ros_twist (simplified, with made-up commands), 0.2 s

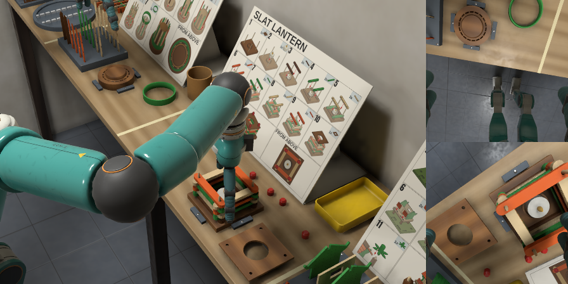R 454 -431 120, 0 1 -100, 60 80 1, 126, tips 0 -75 145, 12 74 146, -12 74 147. L 509 129 263, 0 0 -100, 0 -100 0, 126, tips 0 75 145, 12 -74 147, -12 -74 147. Base. Camera -110 -1078 953, 49 60 -64, 77 -63 0

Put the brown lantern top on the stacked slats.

right_twist: {linear: {x: 0.000, y: -0.139, z: -0.031}, angular: {x: 0.02, y: 0.01, z: -1.30}}
right_gripper: {position: 0.126}
right_thumb: {thumb_x: 0.000, thumb_y: 0.000, thumb_z: 0.000}
right_index: {index_x: 0.000, index_y: 0.000, index_z: 0.000}
right_middle: {middle_x: 0.000, middle_y: 0.000, middle_z: 0.000}
left_twist: {linear: {x: 0.000, y: 0.000, z: 0.000}, angular: {x: 0.00, y: 0.00, z: 0.00}}
left_gripper: {position: 0.126}
left_thumb: {thumb_x: 0.000, thumb_y: 0.000, thumb_z: 0.000}
left_index: {index_x: 0.000, index_y: 0.000, index_z: 0.000}
left_middle: {middle_x: 0.000, middle_y: 0.000, middle_z: 0.000}
cmd_vel: {linear: {x: 0.000, y: 0.000}, angular: {z: 0.00}}
